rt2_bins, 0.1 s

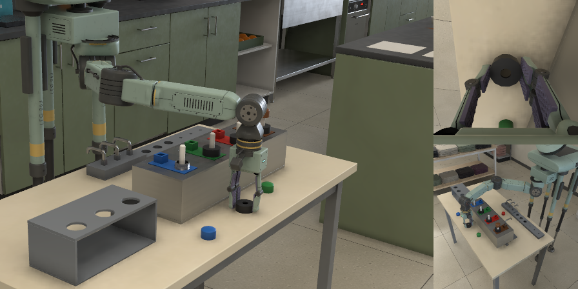R 857 -134 22, 0 0 -100, -99 -13 0, 46. Base. Camera 1715 -1606 753, -51 79 -32, 83 56 5

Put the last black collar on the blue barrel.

0 128 128 138 128 128 131 176 128 128 128
